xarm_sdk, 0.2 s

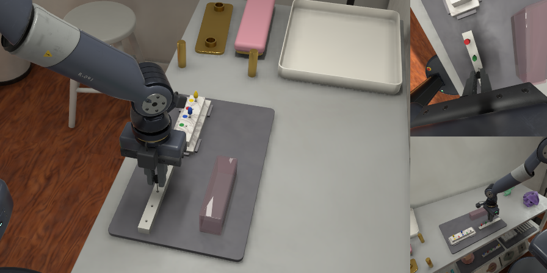R 423 261 65, -1 0 -100, 100 4 -1, 11. Camera 691 -339 833, -19 68 -71, 96 27 0
arm.set_servo_cartesian([423.4, 261.5, 65.0, -179.6, -0.2, 92.4])
arm.set_gripper_position(83)

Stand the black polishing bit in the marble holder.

arm.set_servo_cartesian([423.8, 267.6, 98.1, -179.6, -0.2, 92.4])
arm.set_gripper_position(60)
